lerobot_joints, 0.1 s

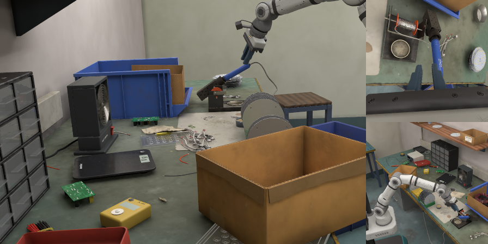R joints 29 27 78 -1 43 -65, 669 -347 957, 46 -27 -85, 47 -73 49, 19. Torso joints 296. Camera 250 1390 1201, 36 -89 -27, -93 -36 -5
{"j1.pos": 29.5, "j2.pos": 26.9, "j3.pos": 78.2, "j4.pos": -0.9, "j5.pos": 42.6, "j6.pos": -65.3, "grip.pos": 17, "t1.pos": 295.5}

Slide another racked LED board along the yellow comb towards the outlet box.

{"j1.pos": 25.6, "j2.pos": 22.2, "j3.pos": 84.0, "j4.pos": -4.4, "j5.pos": 44.7, "j6.pos": -58.1, "grip.pos": 15, "t1.pos": 295.5}
